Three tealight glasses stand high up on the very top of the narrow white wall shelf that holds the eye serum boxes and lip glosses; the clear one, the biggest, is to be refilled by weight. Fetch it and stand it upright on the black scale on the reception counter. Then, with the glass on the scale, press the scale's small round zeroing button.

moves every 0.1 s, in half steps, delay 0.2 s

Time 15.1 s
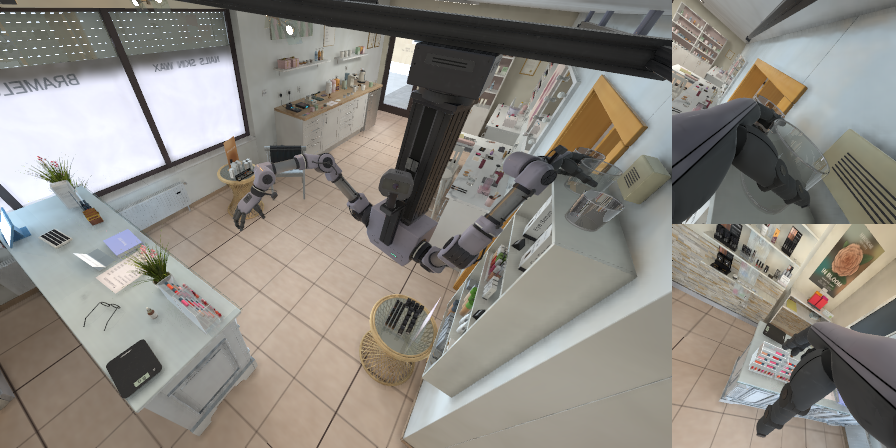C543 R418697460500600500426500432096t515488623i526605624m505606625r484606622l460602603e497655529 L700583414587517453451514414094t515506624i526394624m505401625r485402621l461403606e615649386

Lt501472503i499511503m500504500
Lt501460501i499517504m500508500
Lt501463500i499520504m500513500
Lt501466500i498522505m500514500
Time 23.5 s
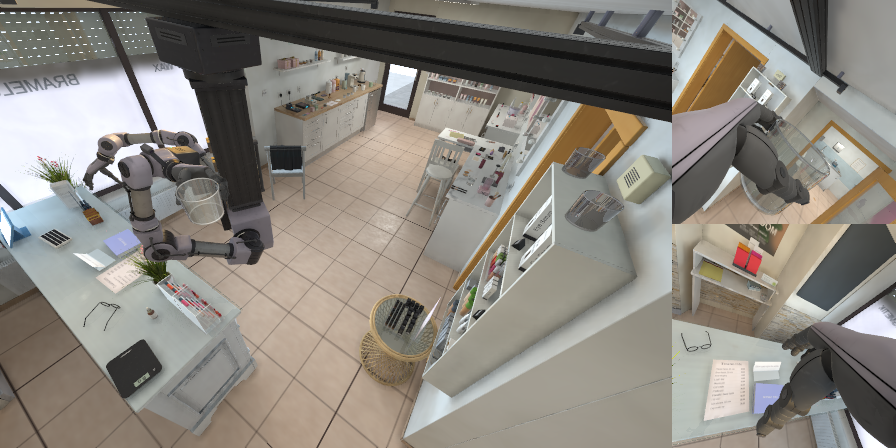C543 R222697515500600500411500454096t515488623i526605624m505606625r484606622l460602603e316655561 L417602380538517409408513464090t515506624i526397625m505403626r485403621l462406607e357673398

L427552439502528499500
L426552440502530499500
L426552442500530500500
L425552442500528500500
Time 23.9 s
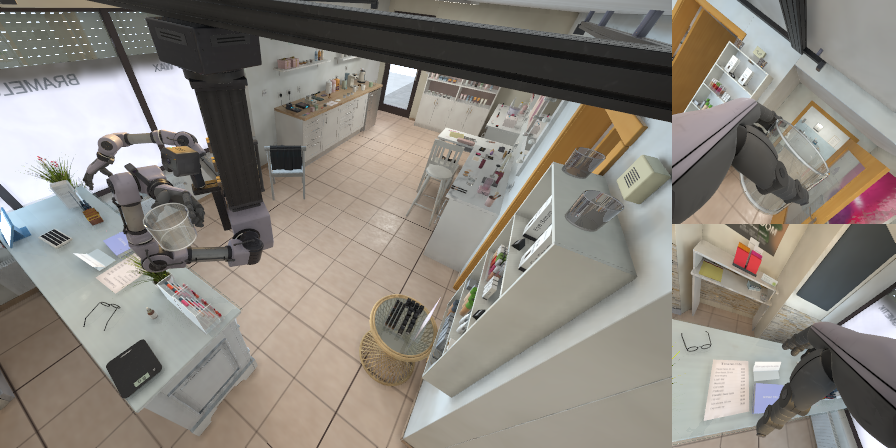C543 R222697515500600500411500454096t515488623i526605624m505606625r484606622l460602603e316655561 L399615365516517403402514486090t514506624i526398625m505403626r485403621l462406607e350688396

L424552441502528499500
L425554442503530501500
L425556442500532500500
L425554444500530500500
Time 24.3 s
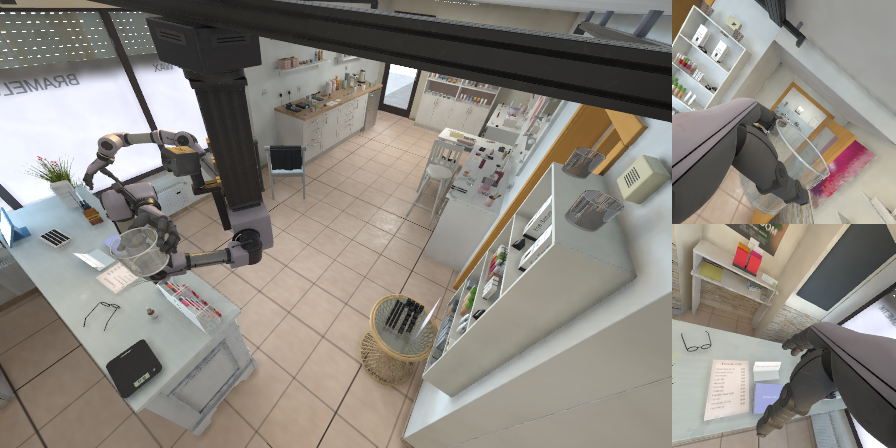C543 R222697515500600500411500454096t515488623i526605624m505606625r484606622l460602603e316655561 L383626352496517402401514507090t514506624i526398625m505403626r485403621l462406607e346701394

L424554445500530500500
L424556445501530502500
L425558447500530500500
L425558449500530500500
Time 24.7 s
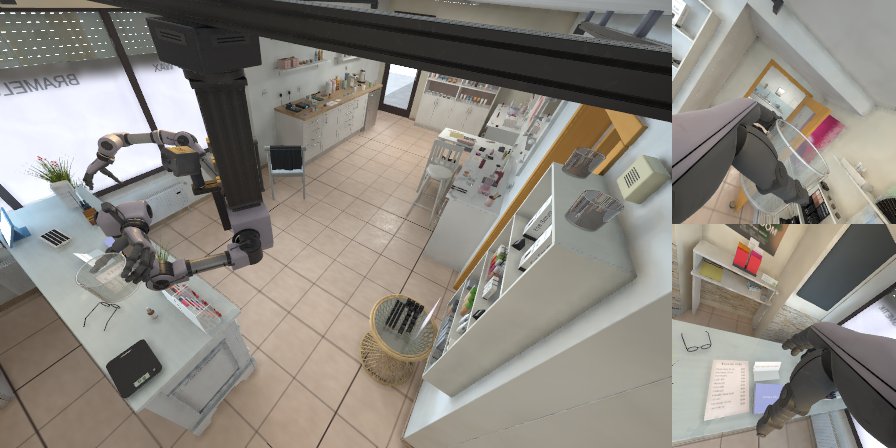C543 R222697515500600500411500454096t515488623i526605624m505606625r484606622l460602603e316655561 L368636342476517404404514526090t514506624i526398625m505403626r485403621l462406607e345711392

L424560450500532500500i499518504m499511500
L425560453500532500500i499518504m499511500
L423562452500534500500i499518504m499511500
L424562456501534502500i499518504m499511500
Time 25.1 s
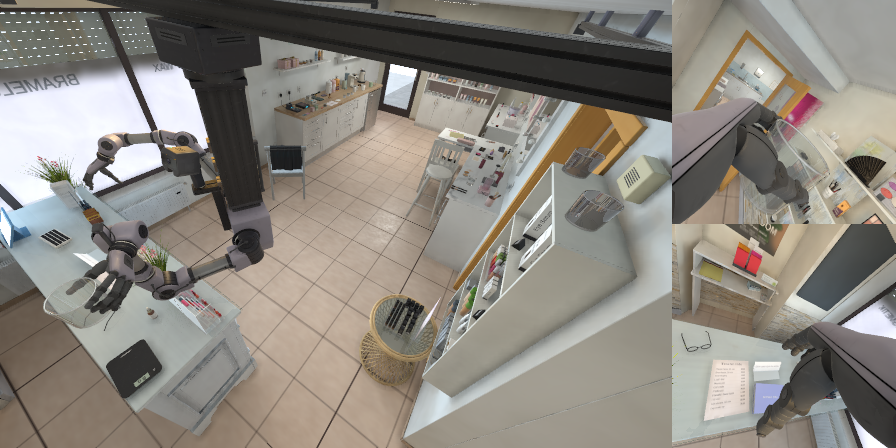C543 R222697515500600500411500454096t515488623i526605624m505606625r484606622l460602603e316655561 L349651330453517414414514550090t514506624i526398625m505403626r485403621l462406607e347728389

L424566456501534502500i499518504m499511500
L423568459500534500500i499518504m499511500
L425570462500536500500t505465501i499518504m499511500
L428572468500536500500i499518504m499511500
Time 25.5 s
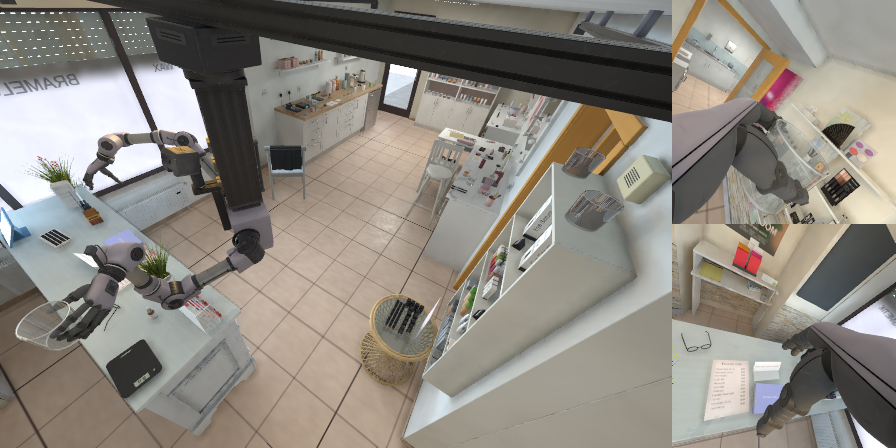C543 R222697515500600500411500454096t515488623i526605624m505606625r484606622l460602603e316655561 L332665321433517428429513569090t514506624i526398626m505403626r485403621l462406607e352741386

L428574468500538500500i499518504m499511500
L431576470499538498500i499518504m499511500
L435578475499540498500i499518504m499511500
L440578480497540499500i499518504m499511500
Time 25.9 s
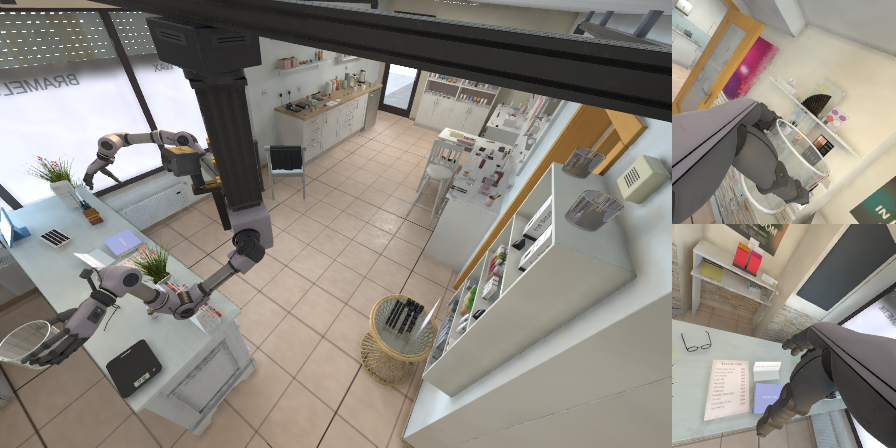C543 R222697515500600500411500454096t515488623i526605624m505606625r484606622l460602603e316655561 L318679315418517446447513584090t515506624i526398626m505404626r485403621l462406607e359750383

L444578484498540501500i499518504m499511500
L451582490498540501500i499518504m499511500
L456584492500540500500i499518504m499511500
L463588495499538498500i499518504m499511500
